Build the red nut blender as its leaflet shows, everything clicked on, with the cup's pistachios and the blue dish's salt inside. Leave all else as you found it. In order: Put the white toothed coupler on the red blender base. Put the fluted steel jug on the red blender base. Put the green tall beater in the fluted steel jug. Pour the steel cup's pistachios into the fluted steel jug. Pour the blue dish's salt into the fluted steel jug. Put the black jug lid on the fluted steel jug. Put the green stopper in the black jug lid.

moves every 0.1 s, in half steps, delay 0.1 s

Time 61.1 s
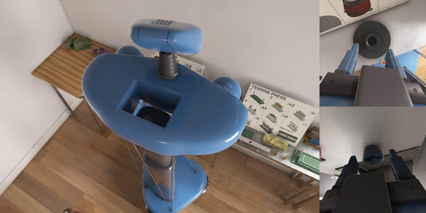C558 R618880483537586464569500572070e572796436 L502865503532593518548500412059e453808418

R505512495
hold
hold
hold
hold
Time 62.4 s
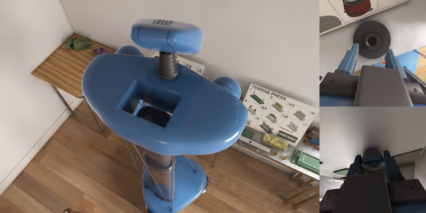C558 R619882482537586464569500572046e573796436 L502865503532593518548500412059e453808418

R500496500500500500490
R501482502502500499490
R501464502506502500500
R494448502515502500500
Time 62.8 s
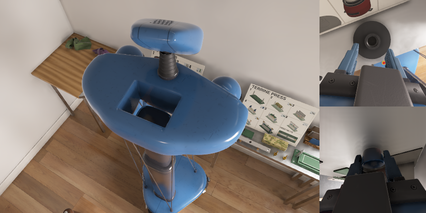C558 R619881483537586465569499572046e573797435 L502865503532593518548500412059e453808418

R488438503521502501500
R484430502525502500500
R480418503531504500500
R474410505533504501500
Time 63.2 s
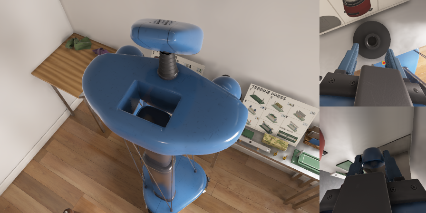C558 R617867483536590478570489570046e569804422 L502865503532593518548500412059e453808418

R470406506532502504500
R468406504528502505500
R464408503525504508500
R457410503523504508500
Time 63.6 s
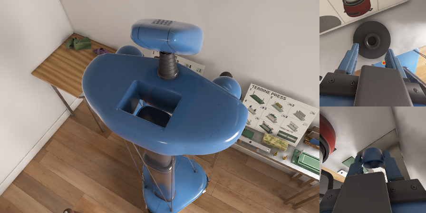C558 R611847484534594500572474564046e564808411 L502865503532593518548500412059e453808418

R445416504521502509500
R433430503517500510500
R417450499515500510500
R406472498514500513500
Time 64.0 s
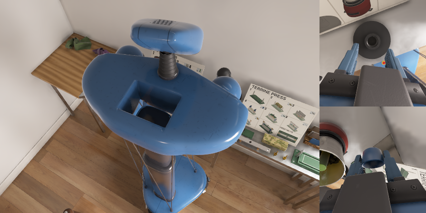C558 R599829485528595515575469558046e562809408 L502865503532593518548500412059e453808418

R404492497512500513500
R417508497507500513500
R442518499504500509500
R467520500503500505500
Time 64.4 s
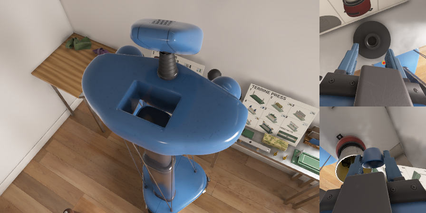C558 R579826484520595523578470555046e558810402 L502865503532593518548500412059e453808418

R488512501
R496504501501500502500
hold
hold
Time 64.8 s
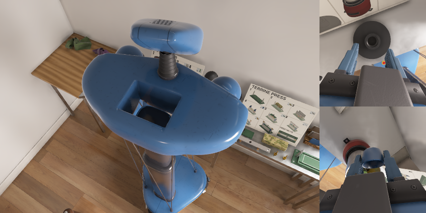C558 R575828484518595525579471555046e558810400 L502865503532593518548500412059e453808418

hold
hold
hold
hold
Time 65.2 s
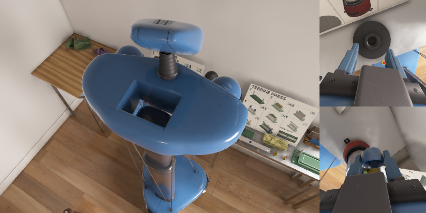C558 R575828484518595525579471555046e558810400 L502865503532593518548500412059e453808418

R499496496511500501500
R499494490522500505500
R501494487531500506500
R501494489533500508500
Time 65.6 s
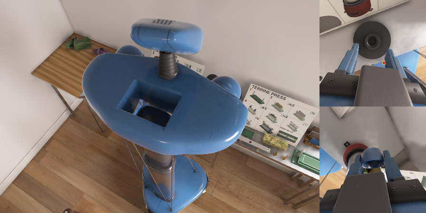C558 R575828483516592535579467551046e557811394 L502865503532593518548500412059e453808418

R502496493536500509500
R501498498536500509500
R501498498536500509500 L500500500
R501498498536500509500
